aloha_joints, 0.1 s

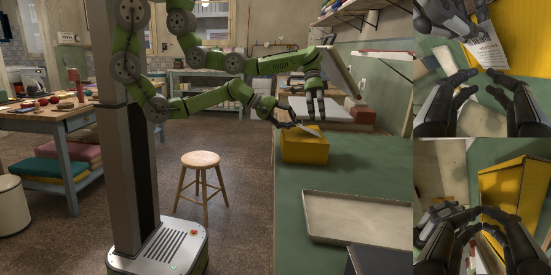R joints -36 -12 33 85 -19 -61 -126, 599 35 949, 89 8 -45, -45 -6 -89, 0, tips 18 -6 146, 18 5 146, -18 6 146, -18 -5 146. L joints 0 28 43 30 69 -108 -61, 683 53 974, 17 -56 -81, 22 82 -53, 13, tips 19 14 147, 18 -15 146, -18 -14 147, -18 15 146. Torso joints 737. Base. Camera 595 -974 1218, -30 89 -33, 95 32 0
[-0.007, 0.485, 0.759, 0.526, 1.201, -1.887, -1.073, 0.10, 0.019, 0.014, 0.147, 0.018, -0.015, 0.146, -0.018, -0.014, 0.147, -0.018, 0.015, 0.146, -0.629, -0.212, 0.574, 1.489, -0.336, -1.068, -2.194, 0.00, 0.018, -0.006, 0.146, 0.018, 0.005, 0.146, -0.018, 0.006, 0.146, -0.018, -0.005, 0.146, 0.737, 0.000, 0.000, 0.000]

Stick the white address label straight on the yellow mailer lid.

[-0.034, 0.494, 0.723, 0.528, 1.170, -1.834, -1.091, 0.10, 0.019, 0.014, 0.147, 0.018, -0.014, 0.147, -0.018, -0.015, 0.147, -0.018, 0.014, 0.147, -0.621, -0.203, 0.601, 1.468, -0.243, -1.151, -2.220, 0.00, 0.018, 0.007, 0.139, 0.018, -0.008, 0.140, -0.018, -0.008, 0.139, -0.018, 0.011, 0.138, 0.737, 0.000, 0.000, 0.000]
